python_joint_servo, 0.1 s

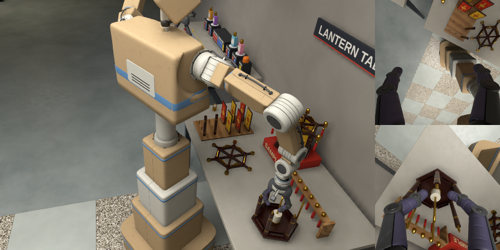R joints 57 97 -123 96 -25 -2 -14, 81 -603 221, 0 0 -100, -18 98 0, 35, tips 0 -26 146, 0 26 147. L joints 132 38 -112 111 -84 32 -111, 351 280 572, 0 0 -100, 0 -100 0, 126, tips 0 75 146, 0 -74 147. Torso joints 760. Base. Camera -711 -919 1231, 54 57 -62, 74 -67 2
right.servo_j([0.993, 1.701, -2.140, 1.673, -0.429, -0.027, -0.251])
right.gripper.move(0.035)
right.move_thumb(0.000, -0.026, 0.146)
right.move_index(0.000, 0.026, 0.147)
left.servo_j([2.303, 0.662, -1.949, 1.942, -1.465, 0.559, -1.942])
left.gripper.move(0.126)
left.move_thumb(0.000, 0.075, 0.146)
left.move_index(0.000, -0.074, 0.147)
torso.move(0.760)
base.move(0.000, 0.000, 0.000)

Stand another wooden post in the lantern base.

right.servo_j([1.014, 1.850, -1.912, 1.857, -0.691, -0.075, -0.363])
right.gripper.move(0.036)
left.servo_j([2.302, 0.662, -1.950, 1.938, -1.464, 0.558, -1.945])
